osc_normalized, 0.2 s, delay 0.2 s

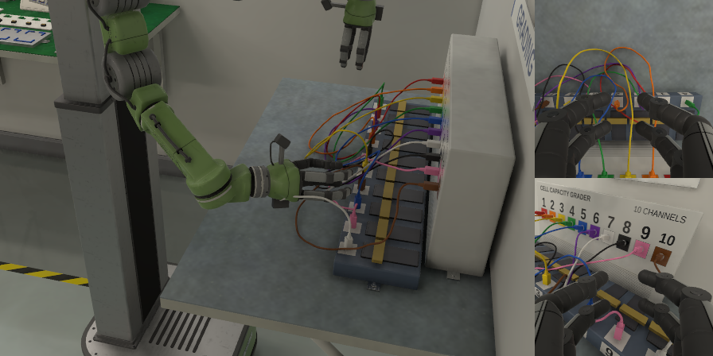R 477 -214 148, 88 47 -9, 48 -84 26, 32, tips 18 -24 146, 18 24 147, -18 24 147, -18 -24 146. L 444 158 240, -4 0 -100, 3 100 0, 28, tips 19 22 146, 18 -22 146, -18 -22 146, -18 22 146. Base. Camera 576 -1235 816, -19 81 -55, 97 25 2

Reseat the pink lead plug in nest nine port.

[-0.011, -0.016, 0.055, -0.278, 0.122, 0.159, 0.49, 0.000, 0.000, 0.000, 0.000, 0.000, 0.000, 0.000, 0.000, 0.000, 0.000, 0.000, 0.000, 0.000, 0.000, 0.000, 0.000, 0.000, 0.000, 0.56, 0.000, 0.000, 0.000, 0.000, 0.000, 0.000, 0.000, 0.000, 0.000, 0.000, 0.000, 0.000, 0.000, 0.000, 0.000]
